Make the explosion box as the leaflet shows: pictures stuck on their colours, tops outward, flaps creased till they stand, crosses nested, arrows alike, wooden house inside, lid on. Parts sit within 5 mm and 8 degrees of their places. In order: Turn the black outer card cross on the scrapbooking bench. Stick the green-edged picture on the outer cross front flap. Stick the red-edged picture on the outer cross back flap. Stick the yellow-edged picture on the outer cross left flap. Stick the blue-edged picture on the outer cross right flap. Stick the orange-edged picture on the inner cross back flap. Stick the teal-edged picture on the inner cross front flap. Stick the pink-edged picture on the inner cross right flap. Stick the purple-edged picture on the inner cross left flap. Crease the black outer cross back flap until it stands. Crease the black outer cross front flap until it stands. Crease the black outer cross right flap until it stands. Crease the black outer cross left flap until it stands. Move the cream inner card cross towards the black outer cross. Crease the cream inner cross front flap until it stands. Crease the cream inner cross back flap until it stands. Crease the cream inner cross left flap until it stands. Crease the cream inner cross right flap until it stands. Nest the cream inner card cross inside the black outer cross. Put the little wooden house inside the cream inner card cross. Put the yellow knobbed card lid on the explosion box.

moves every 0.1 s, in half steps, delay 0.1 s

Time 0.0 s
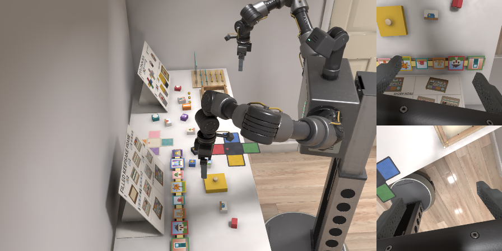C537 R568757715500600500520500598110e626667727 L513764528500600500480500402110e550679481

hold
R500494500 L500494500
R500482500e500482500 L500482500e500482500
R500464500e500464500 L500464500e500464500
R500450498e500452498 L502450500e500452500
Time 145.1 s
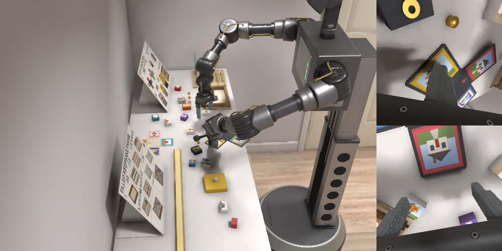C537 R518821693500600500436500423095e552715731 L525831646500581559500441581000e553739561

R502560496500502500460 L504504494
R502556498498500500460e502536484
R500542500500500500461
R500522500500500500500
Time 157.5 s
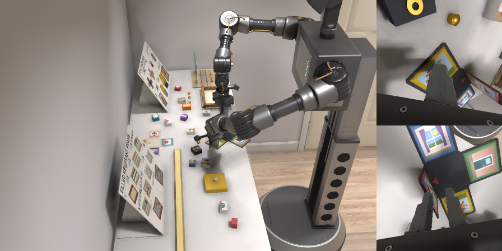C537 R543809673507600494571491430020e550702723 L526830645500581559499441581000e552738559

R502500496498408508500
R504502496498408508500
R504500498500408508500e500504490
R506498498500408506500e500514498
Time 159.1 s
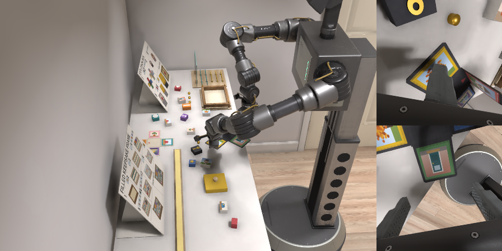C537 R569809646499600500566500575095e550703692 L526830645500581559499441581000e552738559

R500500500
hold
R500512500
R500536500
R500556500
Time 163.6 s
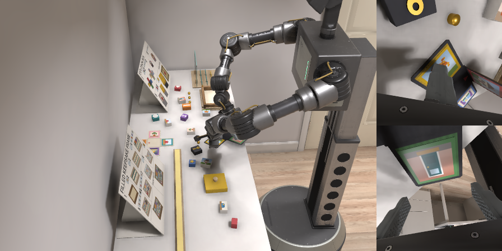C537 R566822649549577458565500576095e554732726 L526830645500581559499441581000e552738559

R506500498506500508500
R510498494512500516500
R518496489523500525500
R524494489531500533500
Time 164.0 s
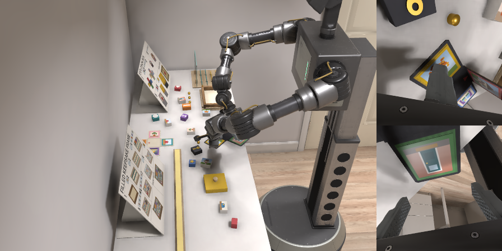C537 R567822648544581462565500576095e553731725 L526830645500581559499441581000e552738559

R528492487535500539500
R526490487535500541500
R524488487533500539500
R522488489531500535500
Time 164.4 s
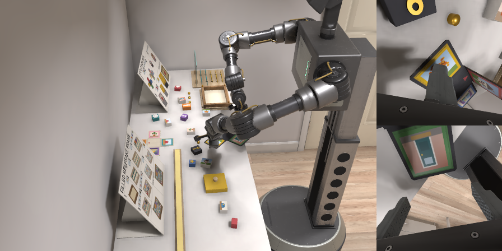C537 R572821646521596482566500575095e550724711 L526830645500581559499441581000e552738559

R518492491525500525500
R512494496516500518500
hold
hold
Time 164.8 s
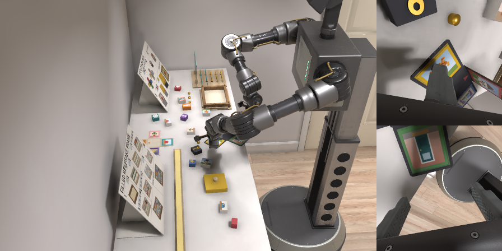C537 R575819644502600499566500575095e550719692 L526830645500581559499441581000e552738559

hold
R502500500
R502500498
hold
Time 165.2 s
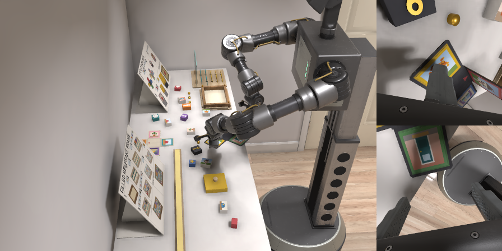C537 R575819644500600500566500575095e551719691 L526830645500581559499441581000e552738559

R500498500
R492488504
R482476509500498500500
R472464513
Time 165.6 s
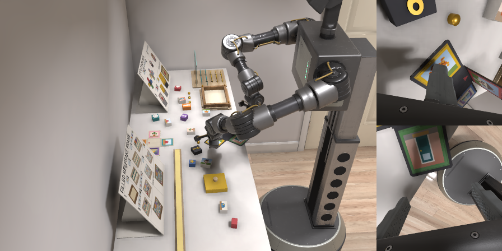C537 R575818644500600500566500575095e550718691 L526830645500581559499441581000e552738559

R468458513
R472464513
R482474509
R490486504
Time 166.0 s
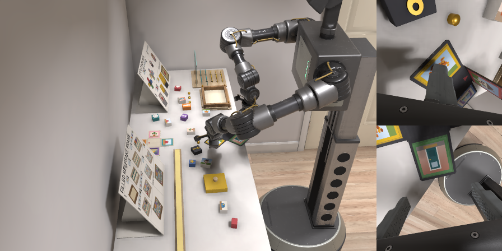C537 R569810647500600500565500576095e549711696 L526830645500581559499441581000e552738559

hold
R500500500
hold
R500500500500498502500
hold
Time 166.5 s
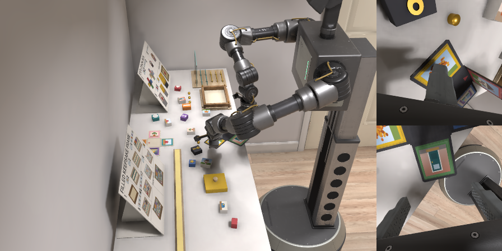C537 R568808647501600500565500576095e549709697 L526830645500581559499441581000e552738559

R502500500500500500500
R500512502504500504500
R500534502510500512500
R500554500514500516500e512534438
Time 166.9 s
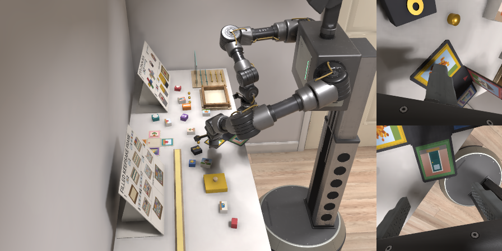C537 R568809647500600500565500576095e549710695 L526830645500581559499441581000e552738559

R500568500512502514500e516546440
R500572500508500510500
R498568502504500506500
R498560502e512566500
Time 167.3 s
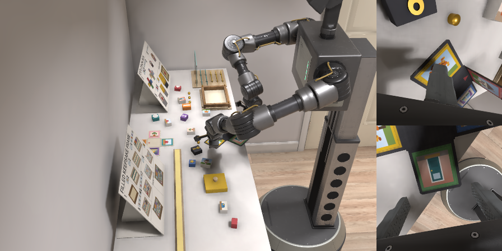C537 R568822647490599510565499576095e552719685 L526830645500581559499441581000e552738559

R500550502e510562512
R502538502e508544508
R500522500e506522500
R500510498
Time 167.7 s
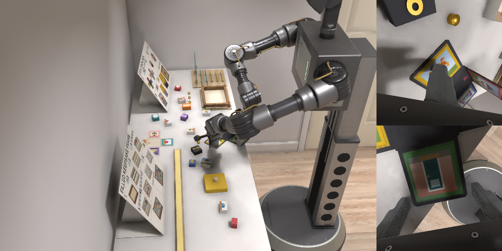C537 R568833648489599510565499576095e554730685 L526830645500581559499441581000e552738559

hold
hold
hold
hold
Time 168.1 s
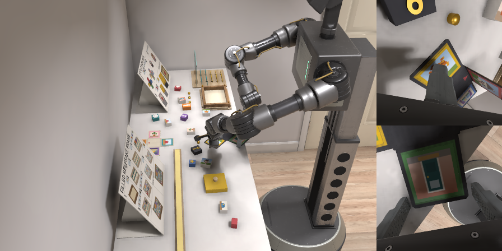C537 R568834648488599510565500576095e554731686 L526830645500581559500441581000e552738559

R500502500502500500483
hold
hold
hold
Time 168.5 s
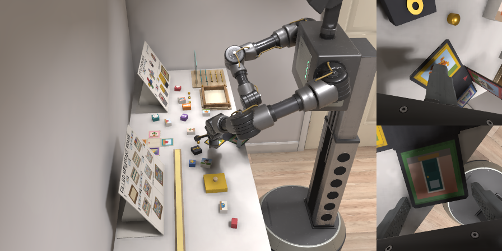C537 R568834648488599510565500576095e554731685 L526830645500581559500441581000e552738559

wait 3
R502502502500500498490
hold
hold
R502492502492500488500
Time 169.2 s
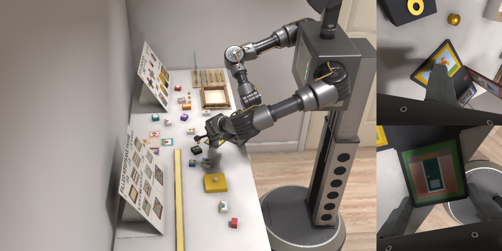C537 R568834648488599510565500576084e554731685 L526830645500581559499441581000e552738559

R502482504483500478500
R498480504481500477500
R496482502483500480500
R498484500483500482500
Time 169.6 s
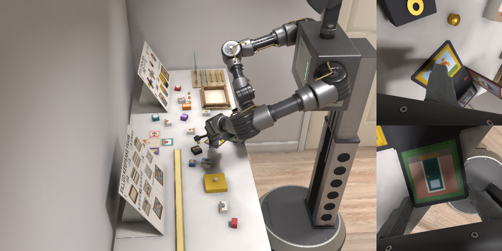C537 R568831648501600500565500576084e552729695 L526830645500581559499441581000e552738559

R498486500483500482500
R498486502485500482500
R496486504485500482500
R496486504485500482500
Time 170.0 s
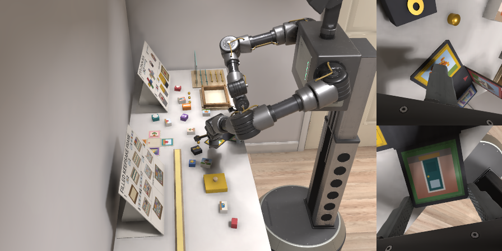C537 R567828648513599490565500576084e551728706 L526830645500581559499441581000e552738559

R496486504485500482500
R496488504485500482500
R496488504485502482500
R494488504485502482500
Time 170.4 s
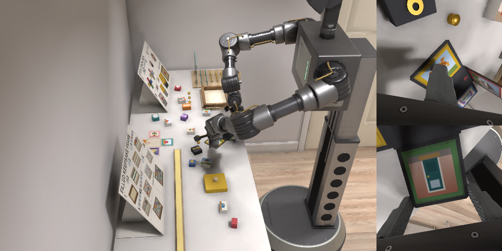C537 R566825649525595480565500576084e551728715 L526830645500581559499441581000e552738559

R494488506485500482500
R494488506485500482500
R494490506485500482500
R492490506485500482500
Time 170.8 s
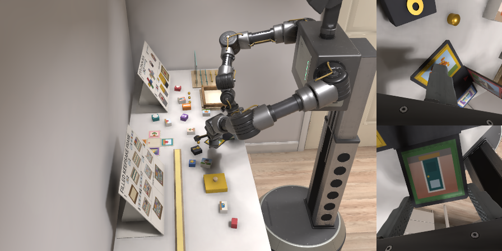C537 R565823650536588470565500576084e552729722 L526830645500581559499441581000e552738559

R494490506486500484500
R496494504492500490500
hold
hold
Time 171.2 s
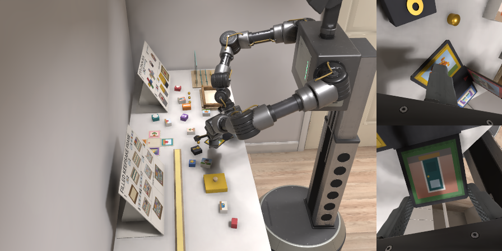C537 R564821651543582463565500576084e553730727 L526830645500581559499441581000e552738559

hold
hold
hold
hold
R500500500500500498511
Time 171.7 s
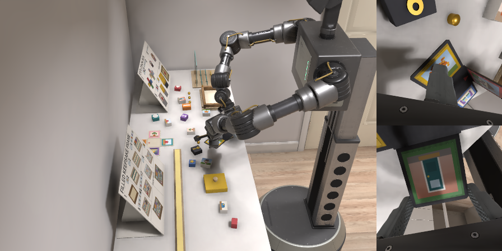C537 R564821651543582463565500576084e553730727 L526830645500581559499441581000e552738559

hold
hold
hold
R502500500500500502500
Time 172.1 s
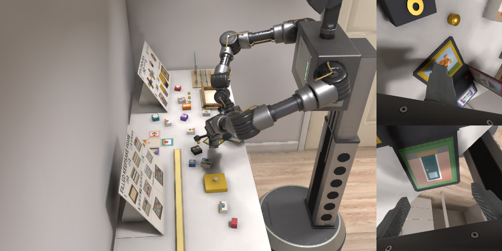C537 R564821651544582463565499576095e553730726 L526830645500581559499441581000e552738559

R506500498506500508500
R512498494512500514500
R520496489519500521500
R526496487525500529500
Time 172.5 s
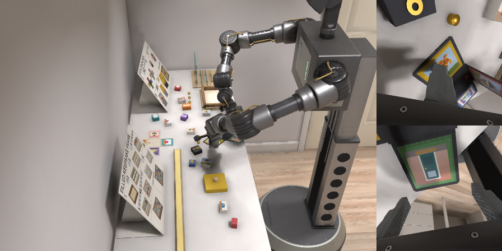C537 R565821651538587468565499576095e553729725 L526830645500581559499441581000e552738559

R528494485531500535500
R530494485533500537500
R528492485531500535500
R524492489525500529500
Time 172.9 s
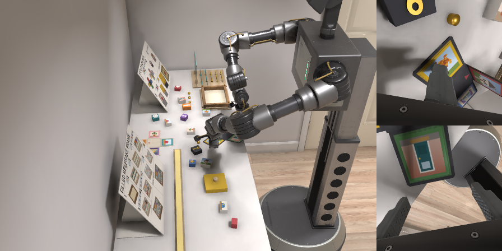C537 R571820648515598488565499576095e550724712 L526830645500581559499441581000e552738559

R518494491519500523500
R512496496514500516500
R506498498508500508500
hold
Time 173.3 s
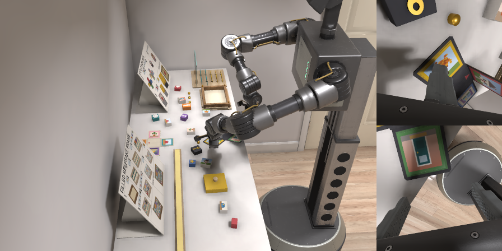C537 R574819646501600500565500576095e550721695 L526830645500581559499441581000e552738559

hold
hold
hold
R492524502500502500460 L496502504500502500500
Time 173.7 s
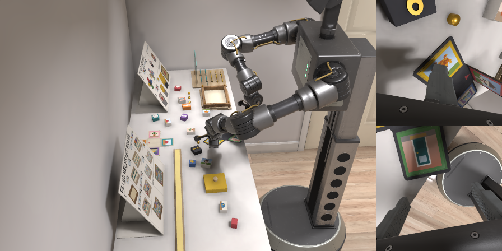C537 R574819646500600501565499576095e550721693 L526830645500581559499441581000e552738559

R486546504498502500460 L490506510500504500500
R488558506498502500460 L488508512500504500500
R492554504500502500460 L488508512500504500500
R498534502500500500460
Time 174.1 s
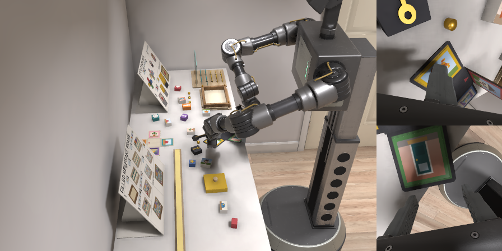C537 R572826647500600500566500575068e551726695 L524831647501581559501441581000e552739562

R502512498500500502465 L498502502
L500508498
R500498500500500500500 L500514500
R494496506
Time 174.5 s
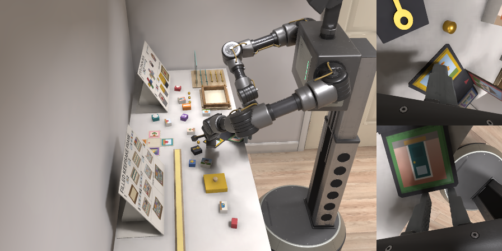C537 R572831647500600500567500575021e552730694 L524833648502581559502441581000e552740564

R488492510 L500506500
R486484512
R484474512
R480466515
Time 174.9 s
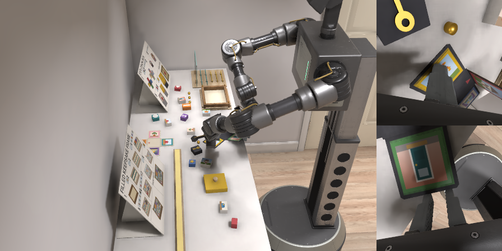C537 R571828649500600500566500575020e551728696 L523833648502581559502441581000e552740565

R475462521
R461462535
R447462548
R443468552
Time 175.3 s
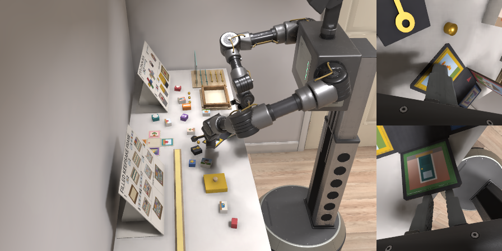C537 R564820654500600500566500575020e549721702 L523833648501580559502441580000e552740565

R445476550
R445492550
R445508550
R447524546
